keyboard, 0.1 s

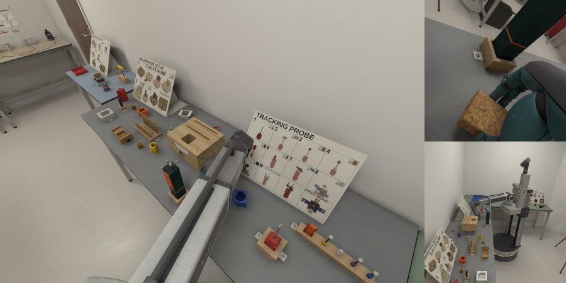R -27 705 479, -1 100 0, -99 -1 -13, 41, tips 15 18 122, 23 74 123, 6 74 123, -8 29 66, -17 30 57. Base. Camera 756, -4 70 71, 100 6 0

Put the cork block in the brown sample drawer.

> r6 w1 e4 x14 ring 0 0 -1 little 0 1 -1
